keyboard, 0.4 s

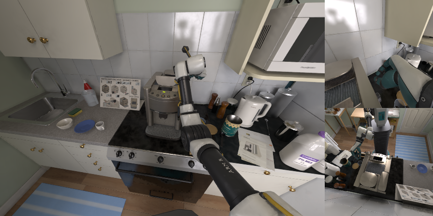R 186 251 672, -22 76 62, 85 -17 50, 0, tips 15 37 124, 16 56 125, 6 44 74, -10 40 66, -21 39 60. Base. Camera 1574, 0 60 80, 100 0 0

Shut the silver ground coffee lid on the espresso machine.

> a57 r22 w25 k3 q10 j2
